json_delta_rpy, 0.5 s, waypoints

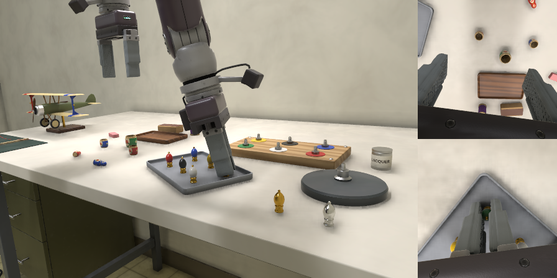R 495 -64 22, 14 -20 -97, -83 -56 -1, 11. L 485 234 188, 0 0 -100, 0 100 0, 94. Camera 103 -427 188, 68 70 -21, 71 -71 -4

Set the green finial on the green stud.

{"right": {"position": {"x": 3.4, "y": 1.9, "z": 45.7}, "rotation": {"roll": 0.0, "pitch": -0.1, "yaw": 6.9}, "grip": 0.00}, "left": {"position": {"x": -0.2, "y": 0.0, "z": 0.1}, "rotation": {"roll": 0.0, "pitch": -0.1, "yaw": 0.0}}}
